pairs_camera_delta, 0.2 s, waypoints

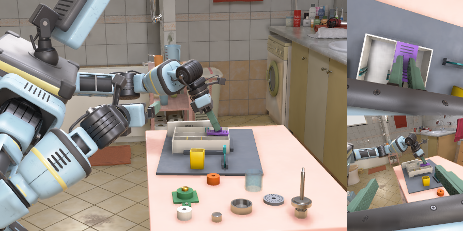R -98 -20 1221, 22 -21 95, 97 -4 -23, 110. L 147 38 1713, 45 88 16, -8 21 -97, 10. Base. Camera 603, -2 -96 -28

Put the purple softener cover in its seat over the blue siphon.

R: position x=+0 y=+0 z=+0 | L: position x=+2 y=+2 z=+3 rotation rx=+0.2 ry=+0.1 rz=-0.3 grip=-10 | base forward=+0 left=+0 turn_left=+0.0
